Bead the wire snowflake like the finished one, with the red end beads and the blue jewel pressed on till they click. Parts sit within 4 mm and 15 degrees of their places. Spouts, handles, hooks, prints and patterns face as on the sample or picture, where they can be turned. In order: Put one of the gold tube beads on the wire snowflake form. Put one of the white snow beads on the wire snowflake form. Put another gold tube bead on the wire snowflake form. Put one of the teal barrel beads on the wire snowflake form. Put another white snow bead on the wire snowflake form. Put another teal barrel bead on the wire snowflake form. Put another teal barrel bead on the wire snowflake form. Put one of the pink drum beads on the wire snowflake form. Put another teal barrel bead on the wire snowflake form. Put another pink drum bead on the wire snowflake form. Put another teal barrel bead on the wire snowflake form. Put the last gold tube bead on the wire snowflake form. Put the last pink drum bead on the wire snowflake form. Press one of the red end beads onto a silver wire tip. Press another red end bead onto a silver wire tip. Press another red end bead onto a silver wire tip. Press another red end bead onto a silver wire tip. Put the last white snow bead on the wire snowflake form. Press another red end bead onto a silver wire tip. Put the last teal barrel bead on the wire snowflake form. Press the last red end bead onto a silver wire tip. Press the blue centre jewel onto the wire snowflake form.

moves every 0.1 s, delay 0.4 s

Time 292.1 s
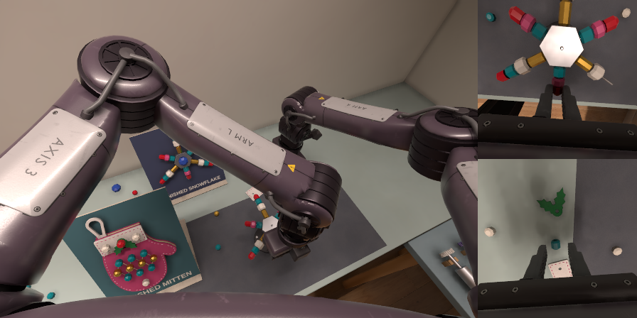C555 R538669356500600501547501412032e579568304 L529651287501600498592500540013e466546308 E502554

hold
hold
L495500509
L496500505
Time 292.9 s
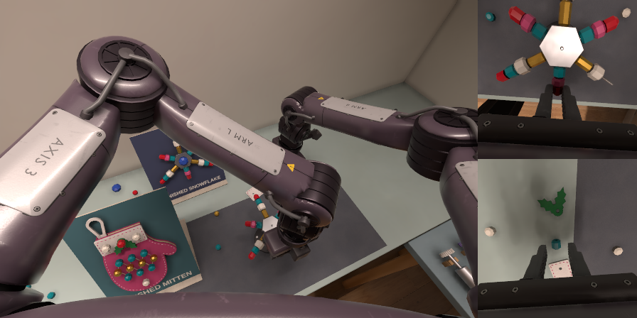C555 R538669356500600501547501412032e579568304 L529651287501600498592500540013e466546308 E502554

R499498498500500500500
hold
hold
hold
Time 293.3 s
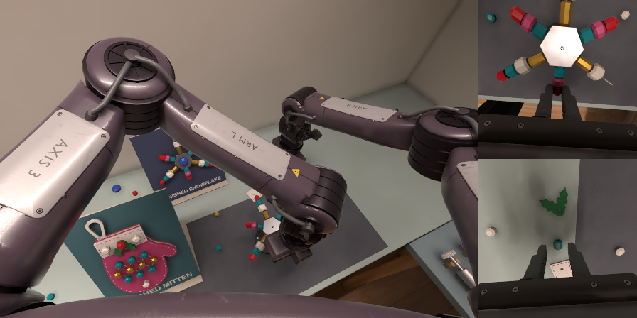C556 R538669355500600500547500412032e580568302 L530651285500600500592500540013e468546306 E502554

hold
R499503498 L499499498500500500510
R499509499 L499499499
R499513499
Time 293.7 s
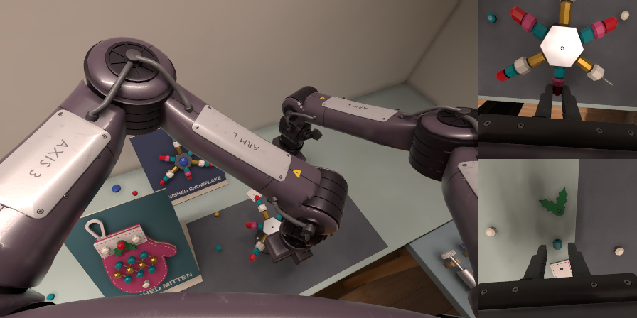C556 R538669355500600500547500412032e580567302 L530651285500600500592500540013e469546306 E502554

R499514500
R499511499
R499506498
R499502499
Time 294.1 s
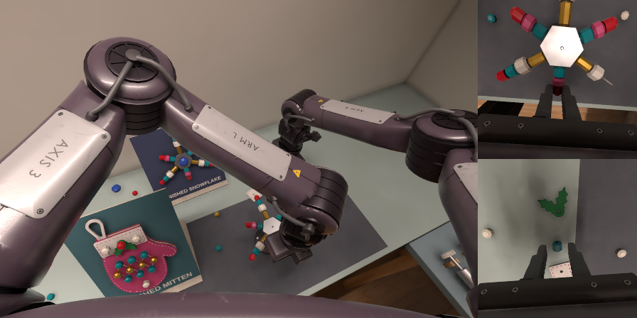C556 R538672355500600500547500412032e579569302 L530651285500600500592500540013e469546306 E502554

hold
hold
R499499499500500500468
hold
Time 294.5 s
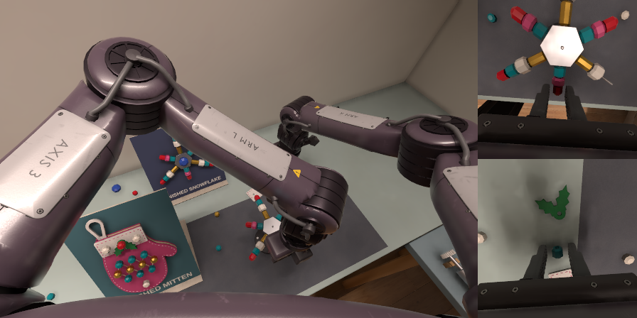C555 R538676355500600500547500412032e577571302 L530650285500600500592500540023e469546306 E502554

hold
hold
hold
hold
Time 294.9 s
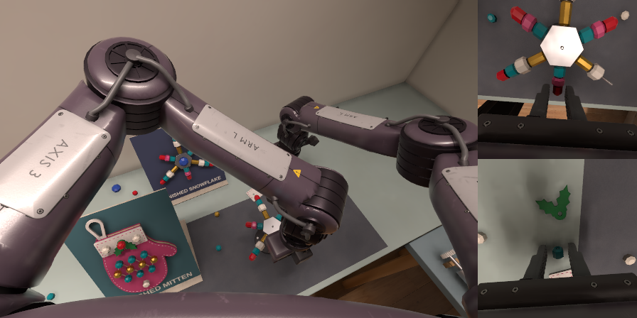C555 R538676355500600500547500412032e577571302 L530650285500600500592500540023e469546306 E502554

hold
hold
hold
hold
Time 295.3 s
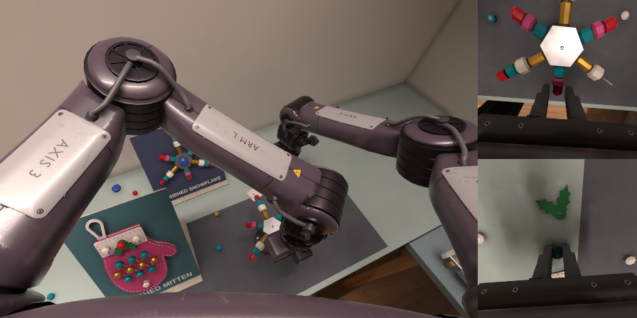C555 R538676355500600500547500412015e577571302 L530650285500600500592500540023e469546306 E502554

hold
hold
hold
hold
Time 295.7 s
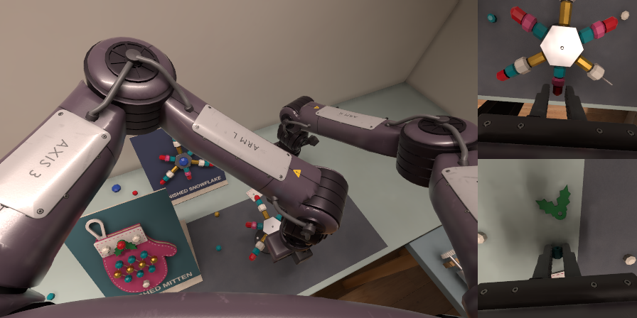C555 R538676355500600500547500412015e577571302 L530650285500600500592500540023e469546306 E502554

hold
hold
hold
hold
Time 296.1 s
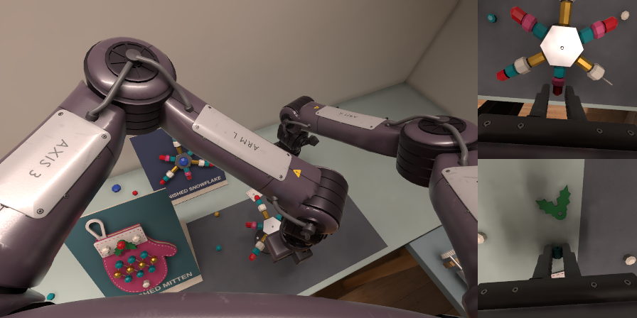C555 R538676355500600500547500412015e577571302 L530650285500600500592500540023e469546306 E502554

hold
hold
R500498498
R500493497 L498496500
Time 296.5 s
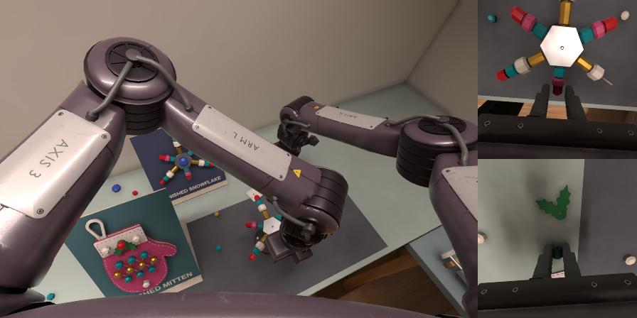C555 R538676355500600500547500412015e577571302 L530650285500600500592500540023e469546306 E502554

R500486495 L496491501499500499500
R503480486500502500500e516488498 L490484506498499499500
R506476475500505500500e527486494 L483478513496498498507
R510476461500510500500 L474472521494496497500
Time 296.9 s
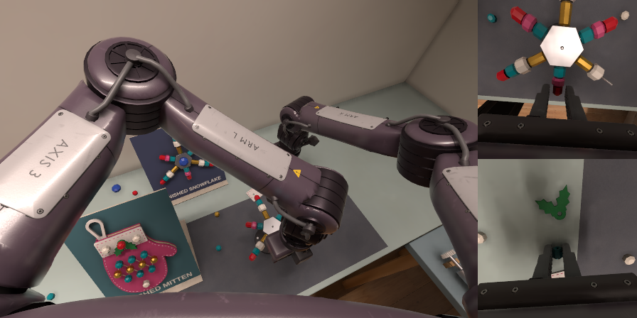C555 R538676355500600500547500412015e577571302 L530650285500600500592500540023e469546306 E502554

R513478452499514500500 L466469527493496497500
R514479448499517500500 L460468530493496497500
R513480447499518500500 L457470531493495497500
R513481447499519499500e531490478 L453474532495495497500
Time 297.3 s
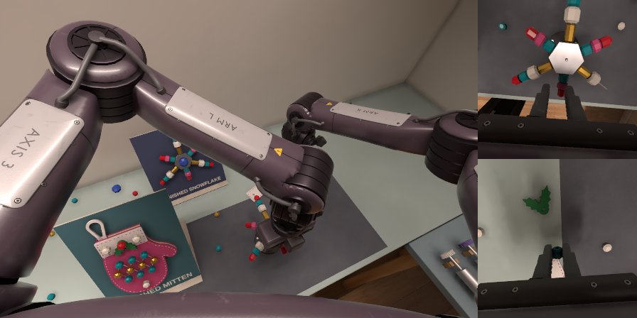C555 R540667347500600501542501409015e585567300 L524643290502600496591500542023e461542308 E502554

R513482448499519499500e527483480 L450478531496496498500
R511484452499516500500e523487480 L447483529498496499500
R509487457499513500500e518487483 L444488527500496500500
R507490464499509500500e514489486 L441495523503496502500
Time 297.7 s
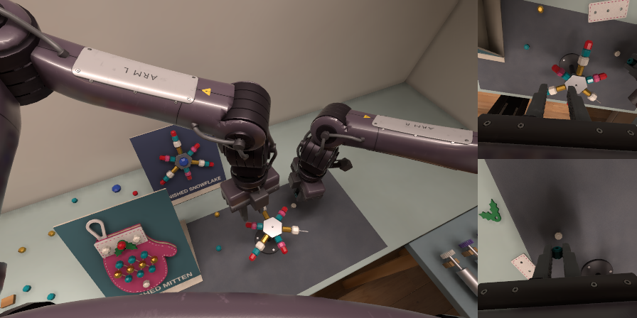C555 R547658325500600501517501401015e604565290 L507630304508599486587500549030e435536308 E502554

R504492471500507500500e509494489 L439501519506496504500
R501496478 L437508514507496506500
R498499486 L437512509508495506500
R497501492499501500500 L437514504509493507500
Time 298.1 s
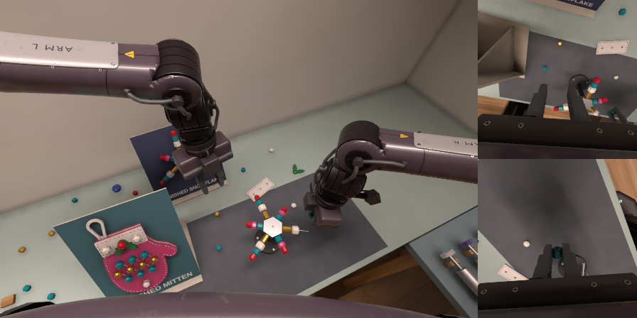C555 R552652306500600500494500400015e615558281 L483623317511598485584499554030e413531300 E502554

R497501496 L437516500509491507500e469507470
R498500498500500500500 L438516496508489507500
L438515493507487507500
L438514489506484507500
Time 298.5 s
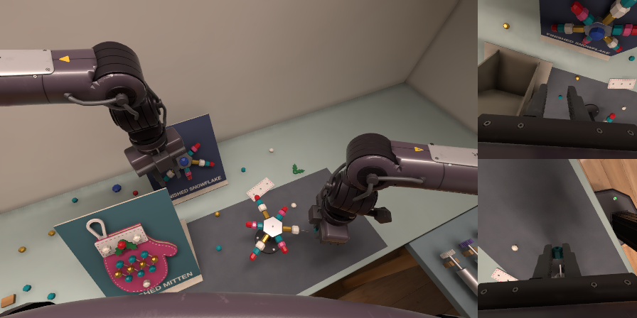C555 R552651298500600500490500401015e619557278 L456627322503600496580500560030e397532289 E502554

L439513487505482506500
L440512486504481505500
L440511485503480505500
L440511484502480505500
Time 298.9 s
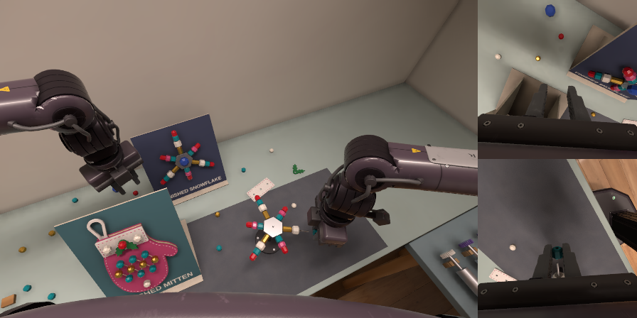C555 R552651297500600500489500401015e618557278 L428634320493600507568500574030e383537273 E502554

L440511483502480505500
L440510483501481505500
L439510483501481505500
L439511485501482505500
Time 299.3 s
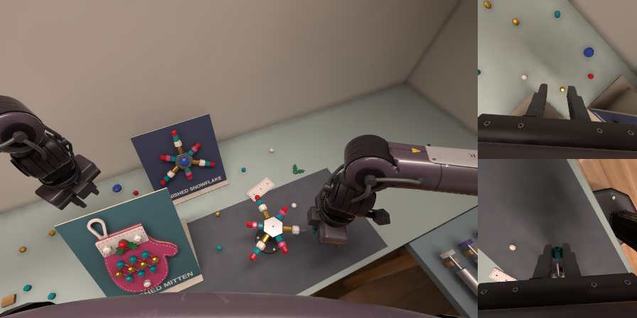C555 R552651297500600500489500401015e619557278 L402640314483598508543500590030e374546254 E502554

L440512485501484505500
L440512487501486505500
L440513488500488505500
L439514490500490506500
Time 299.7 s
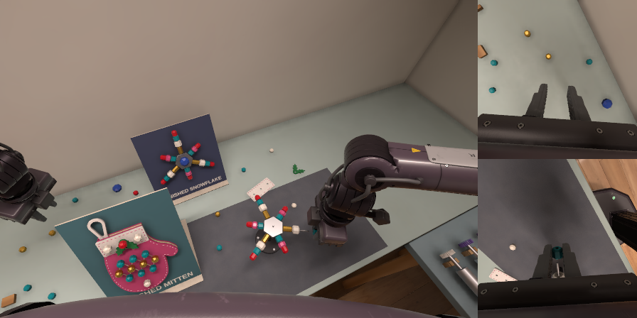C555 R552651298500600500489500401015e619557279 L375645307475597504515500599030e372553240 E502554

L439514492500493507500
L440515495500495507500
L440517497500496507500
Re499500500 L442518499500498507500e505507535
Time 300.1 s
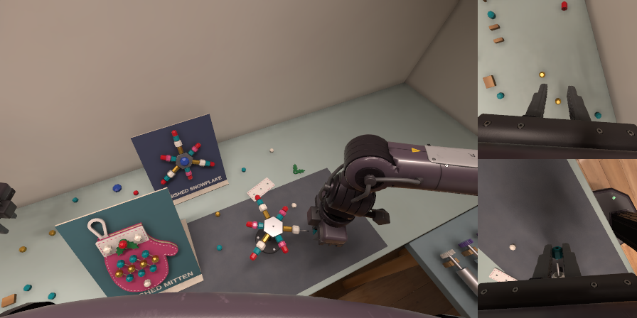C555 R552651298500600500489500401015e619557279 L347651301468595498494500600030e372554236 E502554

L447519501500500507500e508515537
L460519503500501505500
L473515506500501503500
L486511505500501502500
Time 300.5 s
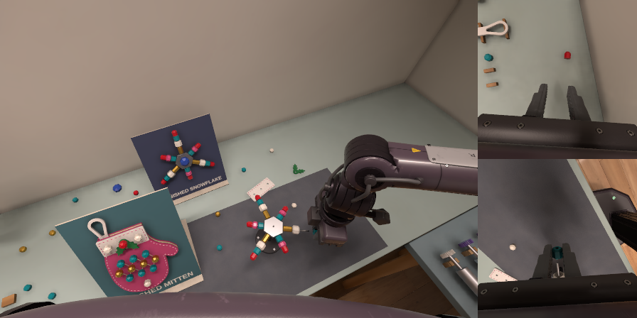C555 R552651298500600500489500401015e619557279 L320659299459591494486500599030e372553245 E502554

L495507504
L500503501
hold
hold
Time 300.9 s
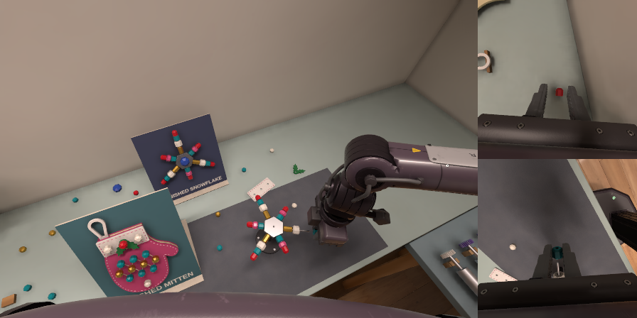C555 R552651297500600500489500401015e619557278 L303667300453588493486500599030e376559259 E502554

hold
hold
hold
hold
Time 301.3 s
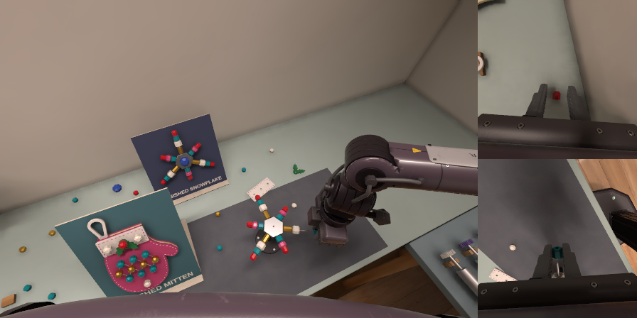C555 R552651297500600500489500401015e619557278 L302668300453588494486500599030e377562262 E502554

R502500499 L504498499
hold
R502500499
hold
